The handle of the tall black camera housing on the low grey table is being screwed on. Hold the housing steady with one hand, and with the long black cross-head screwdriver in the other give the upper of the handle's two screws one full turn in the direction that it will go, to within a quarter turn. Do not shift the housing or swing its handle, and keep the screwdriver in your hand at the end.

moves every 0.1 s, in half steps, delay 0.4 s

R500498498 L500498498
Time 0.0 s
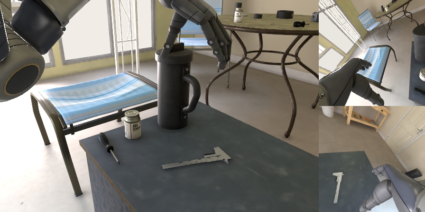C525 R517532379497600508596505471096t515488623i521606624m504606625r487607622l472604602e441525345 L420530447510599507483509402096t515512623i521394624m504394625r487393622l472396602e426538369

hold
Ri501500500r500489501l500498501
R498500498i502500500m501500500r500458494l502476507
Ri502500500m502500500r502437467l506446496
Rm502500500r503449447l507439468
Rr502477457l505461455
Rl501488464
Rr500500496l500500486
Rr500500498l500502495
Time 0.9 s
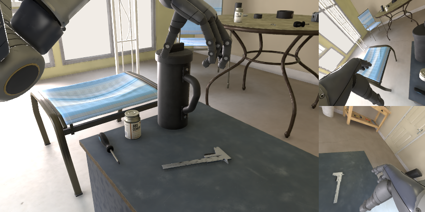C525 R517532379497600508596505471096t515488623i523605624m505606625r488563614l474577609e441525345 L420530447510599507483509402096t515512623i521394624m504394625r487393622l472396602e426538369

Rr500500498l500501497 Le483510504
Rr500500498 Le462522512
Rr500500498l501500498 Le450526517
Rr500500498l501500499 Le450524518
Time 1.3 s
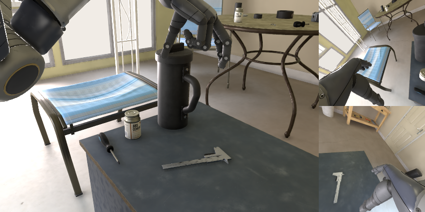C525 R517532379497600508596505471096t515488623i523606624m506606625r490540571l478538563e441525345 L420530447510599507483509402096t515512623i521394624m504394625r487393622l472396602e426538369

Le454520517
Rr500500499 Le458516515
Rr500501499 Le460514516
R498500500t500504501i500493501m500496500 L498498500e466510514
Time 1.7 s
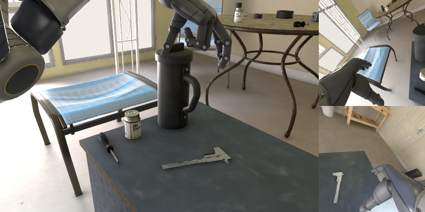C525 R517532379497600508596505471096t515488623i523606624m506606625r490540568l478539560e441525344 L420530447509599507483509402096t515512623i521394624m504394625r487393622l472396602e419541372

R494500503500498500500t500512501i500485501m500488500 L502498504500500496500e485504510
R487504509502494500500i501486501m500488500 L509498509501500492500
R474510519502490500500t500513500i501489500m500488500 L518496518499498488500
R461514528502486498500t500512500i500489500m500488500 L523494529498496482500
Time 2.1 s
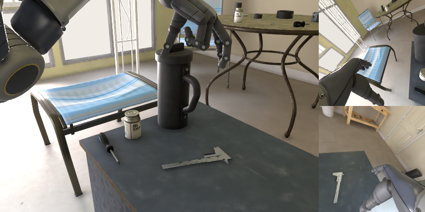C525 R517532379497600508596505471096t515488623i523606624m506606625r490540567l479539559e441525344 L420530447510599507483509402096t515512623i521394624m504394625r487393622l472396602e409545375

R447518540502480498500t500513500i500489500m500488500 L532492540499496474500
R436522549504476498500t500513500i500489500m500488500 L539492547500496468500
R430526552504474498500t500511500i500495500m500489500 L543492551498496466500e516490518
R426528554504472498500t500503500i500495500m500495500 L544492553498494466500e516490518
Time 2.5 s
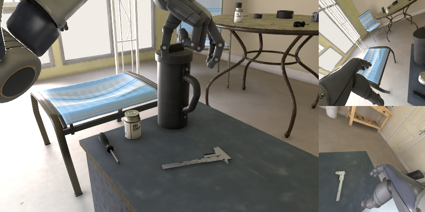C525 R513534381497600508597505475076t515501624i524590626m506593625r490540566l479539559e439526343 L422530449515599507484509402096t515512623i521394624m504394625r487393622l472396602e409545377

R425528556504472498500t500502500m500496500 L544494553500494466500
R425526558506472501500 L544494553500494466500
R425526558506472501500t500510499i499494499m500494499r500500498l500500499e481502486 L546492554498494464500
R427528556504472498500t500502500i500499500m500499500r500500499l500500501e481500488 L546492554498494464500
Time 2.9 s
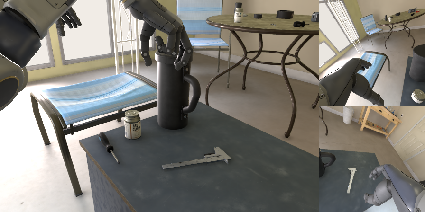C525 R502538391497599510599504490049t515515624i524577626m506580625r490540566l479539559e434529337 L430529458534594506489510401096t515512623i521394624m504394625r487393622l472396602e414543382

R425526556504472498500i500501500l500500501 L547494552500494464500
R427526556506472499500r500500501l500500501 L547494552500494466500
R429526554506472499500 L547494552498494466500
R434524551504474500500 L543494549498494468500
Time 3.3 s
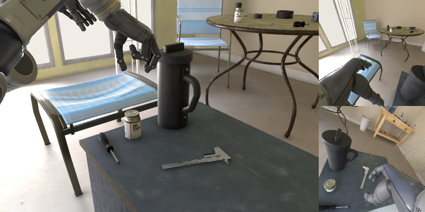C525 R483545406495599512599503514039t515520624i524573625m506574625r490540566l479539559e430531332 L443527472560580506496510401096t515512623i521394624m504394625r487393622l472396602e418540385

R443518544504478500500 L536496540499496474500
R456514533504482498500 L529498531500496478500
R469510521502488500500 L522496519500496484500
R483506510502494500500 L513496510501498490500
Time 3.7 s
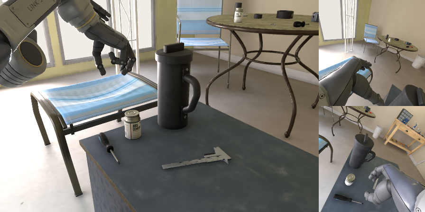C525 R469551417494599514594501533039t515520624i524574625m506574625r490540566l479539560e428531331 L453526483577564507502508400096t515512623i521394624m504394625r487393622l472396602e423537388

R492500503 L506498503
hold
R500498498
hold
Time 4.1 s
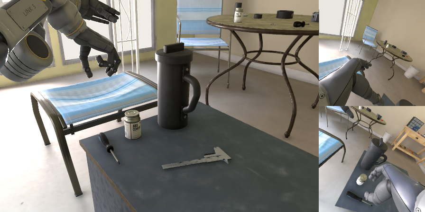C525 R457555427492599514588500548039t515520624i524574625m506574625r490540566l478539560e427530332 L461525492588547509507506400096t515512623i521394624m504394625r487393622l472396602e425535391

hold
hold
hold
R500498496 L498496496
hold
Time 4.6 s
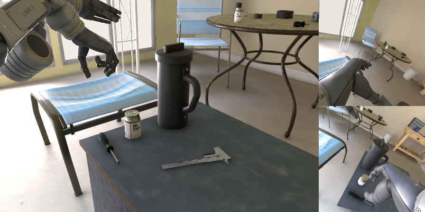C525 R456556428492598515587500549039t515520624i524574625m506574625r490540566l478539560e427530332 L462525493589545509507506400096t515512623i521394624m504394625r487393622l472396602e425534391

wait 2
Lt500501500i500498500
Lt500507497i500492496m500495498r500498499
Lt498514492i500486492m500487492r500491495l500495497
Lt500520488i500480487m500484489r500488492l499491494
Lt500517487i500481485m500485488r500480486l498484486
Lt500511490i500489490r500485489l498484484
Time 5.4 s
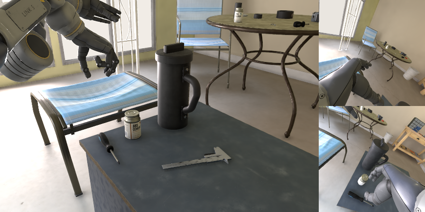C525 R456556427492598515587500549039t515520624i524574625m506574625r490540566l478539560e427530332 L462524492589545509507506400096t515512623i521394624m504394625r487393622l472396602e425535390

Lt500504494i500494493m500492493r500491492
Lm500495496r500496496
Lt501501499l499497496
R500500498 L500500498l499497496
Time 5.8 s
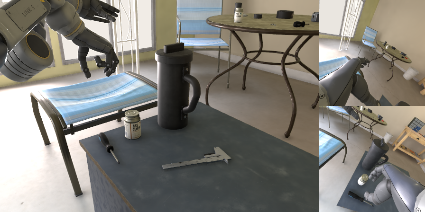C525 R456556427492598515587500549039t515520624i524574625m506574625r490540566l478539560e427530332 L462524492589545509507506400096t515532612i521376613m504378615r487380613l471387596e425534390

R500508498e494506501 L500508498e508506501
R500520498e494520501 L500520496e508518501
R498532498e498532502 L500530496e504532502
R500540498e502540500 L500538498500500500500e500540502
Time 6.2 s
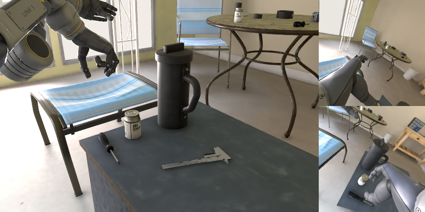C525 R456556427492598515587500549039t515520624i524574625m506574625r490540566l478539560e427530332 L462524492589545509507506400096t515536606i521370607m504370608r487370605l470378587e425534390

R500548498e502544498 L500548498e496544500
R500550498e502544498 L500550498e496544498
R500544498e502542500 L500542498e498542500
R500538498e500540502 L500538498e500540502
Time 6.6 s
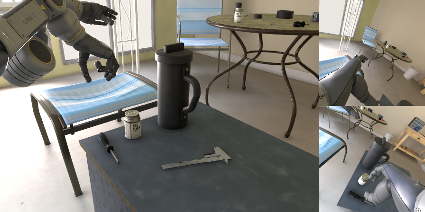C525 R456560427492598515587500549039t515520624i524574625m506574625r490540566l478539560e427535332 L462529492589545509507506400096t515537606i521370607m504370608r487369605l470378586e426539390

R500538498e500540502 L498538498e500540502
R500538498e500540500 L498538498e500540500
R500536498e500538502 L498536498e502538502
R500538498e500540502 L500536498e502538502
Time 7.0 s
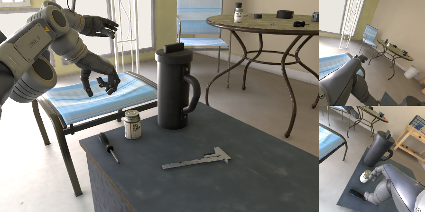C525 R456571427492598515587500549039t515520624i524574625m506574625r490540566l478539560e427544331 L462540492589545509507506400096t515537606i521370607m504370608r487369605l470378586e426548390

R500540498e500540502 L500538498e500540500
R500540498e502540500 L500538498e500540500
R498536498e502538502 L500538498e500540500
R500536498e500538502 L500536498e502538502
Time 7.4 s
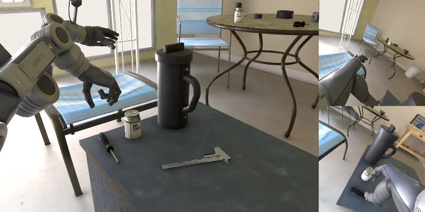C525 R456580427492598515587500549039t515520624i524574625m506574625r490540566l478539560e427553331 L462549492589545509507506400096t515537606i521370607m504370608r487369605l470378586e426557390

R500536498e500538502 L500536498e502538502
R500538498e500540502 L500536498e500540500
R500538498e500540502 L500538498e500540500
R500536498e500538502 L498536498e502540502
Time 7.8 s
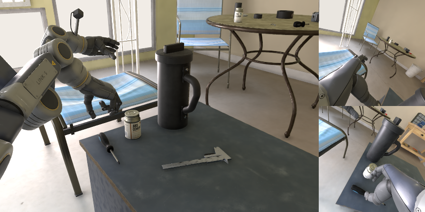C525 R456589427492598515587500549039t515520624i524574625m506574625r490540566l478539560e427562331 L462558492589545509507506400096t515537606i521370607m504370608r487369605l470378586e426566390

R500528498e498536504 L500528498e504536504
R498518498e498528504 L500516498e504528504
R498508500 L500506498e502512502
hold
